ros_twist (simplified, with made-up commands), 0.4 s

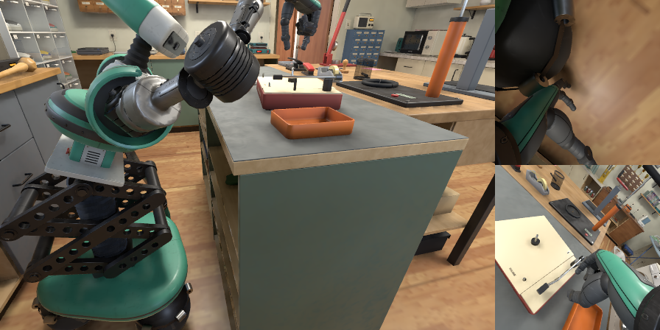R 563 -255 1036, -1 1 -100, 100 -2 -1, 22, tips 15 21 125, 15 72 126, 7 44 74, -10 40 66, -21 39 59. L 198 366 105, 30 68 -67, 28 61 74, 96, tips 17 37 107, 21 -130 107, 4 -74 125, -12 -131 104, -30 -123 86. Base. Camera 140 -853 1057, 38 80 -47, 90 -43 1

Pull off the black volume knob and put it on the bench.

right_twist: {linear: {x: 0.000, y: 0.000, z: 0.000}, angular: {x: 0.00, y: 0.00, z: 0.00}}
right_gripper: {position: 0.021}
right_thumb: {thumb_x: 0.000, thumb_y: 0.000, thumb_z: 0.000}
right_index: {index_x: 0.000, index_y: 0.000, index_z: 0.000}
right_middle: {middle_x: 0.000, middle_y: 0.000, middle_z: 0.000}
right_ring: {ring_x: 0.000, ring_y: 0.000, ring_z: 0.000}
right_little: {little_x: 0.000, little_y: 0.000, little_z: 0.000}
left_twist: {linear: {x: -0.009, y: -0.006, z: -0.011}, angular: {x: 0.00, y: 0.00, z: 0.15}}
left_gripper: {position: 0.096}
left_thumb: {thumb_x: 0.000, thumb_y: 0.000, thumb_z: 0.000}
left_index: {index_x: 0.000, index_y: 0.000, index_z: 0.000}
left_middle: {middle_x: 0.000, middle_y: 0.000, middle_z: 0.000}
left_ring: {ring_x: 0.000, ring_y: 0.000, ring_z: 0.000}
left_little: {little_x: 0.000, little_y: 0.000, little_z: 0.000}
cmd_vel: {linear: {x: 0.000, y: 0.000}, angular: {z: 0.000}}
